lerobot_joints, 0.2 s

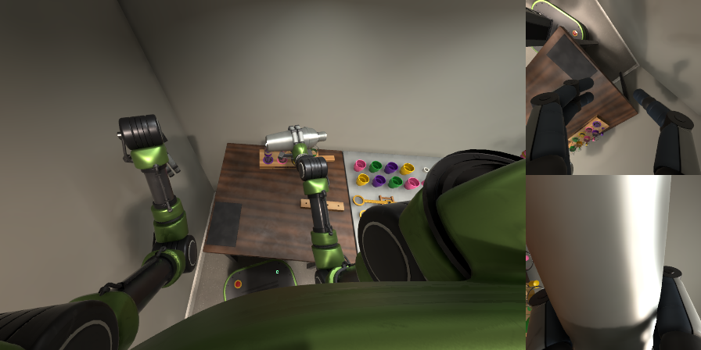R joints 7 -12 125 1 -63 -1, 591 -278 290, 100 -10 0, 0 0 100, 35, tips 0 -36 143, 12 16 143, -12 17 143. L joints -8 19 124 -22 -106 -160, 537 200 322, 0 0 -100, 90 43 0, 56, tips 0 37 146, 12 -35 146, -12 -35 146. Torso joints 716. Base. Head -15 60. Camera 98 -18 885, 48 -13 -87, -27 -96 0
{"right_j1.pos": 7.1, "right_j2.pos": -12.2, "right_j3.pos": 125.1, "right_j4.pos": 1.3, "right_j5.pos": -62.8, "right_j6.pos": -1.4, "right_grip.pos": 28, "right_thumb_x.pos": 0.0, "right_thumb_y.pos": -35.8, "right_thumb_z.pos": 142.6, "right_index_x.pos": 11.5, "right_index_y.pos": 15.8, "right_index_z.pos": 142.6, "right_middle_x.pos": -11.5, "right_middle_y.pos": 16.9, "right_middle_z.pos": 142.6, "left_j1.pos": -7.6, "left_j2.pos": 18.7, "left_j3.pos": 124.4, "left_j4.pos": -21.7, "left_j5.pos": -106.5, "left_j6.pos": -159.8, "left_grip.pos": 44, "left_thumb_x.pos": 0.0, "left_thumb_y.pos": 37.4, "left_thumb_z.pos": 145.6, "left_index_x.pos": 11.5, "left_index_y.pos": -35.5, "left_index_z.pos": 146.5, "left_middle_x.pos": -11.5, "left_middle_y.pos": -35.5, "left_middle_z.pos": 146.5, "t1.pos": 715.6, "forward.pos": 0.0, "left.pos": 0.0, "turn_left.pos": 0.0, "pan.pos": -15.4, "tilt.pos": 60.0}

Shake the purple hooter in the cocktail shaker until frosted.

{"right_j1.pos": 0.6, "right_j2.pos": -12.0, "right_j3.pos": 125.1, "right_j4.pos": 0.4, "right_j5.pos": -63.0, "right_j6.pos": -0.4, "right_grip.pos": 16, "right_thumb_x.pos": 0.0, "right_thumb_y.pos": -0.3, "right_thumb_z.pos": 131.7, "right_index_x.pos": 11.5, "right_index_y.pos": -9.4, "right_index_z.pos": 132.0, "right_middle_x.pos": -11.5, "right_middle_y.pos": -13.0, "right_middle_z.pos": 128.7, "left_j1.pos": -7.3, "left_j2.pos": 18.6, "left_j3.pos": 124.4, "left_j4.pos": -21.5, "left_j5.pos": -106.4, "left_j6.pos": -159.9, "left_grip.pos": 44, "left_thumb_x.pos": 0.0, "left_thumb_y.pos": 37.4, "left_thumb_z.pos": 144.9, "left_index_x.pos": 11.5, "left_index_y.pos": -36.4, "left_index_z.pos": 146.4, "left_middle_x.pos": -11.5, "left_middle_y.pos": -36.4, "left_middle_z.pos": 146.4, "t1.pos": 715.7, "forward.pos": 0.0, "left.pos": -0.2, "turn_left.pos": 0.0, "pan.pos": -15.4, "tilt.pos": 60.0}
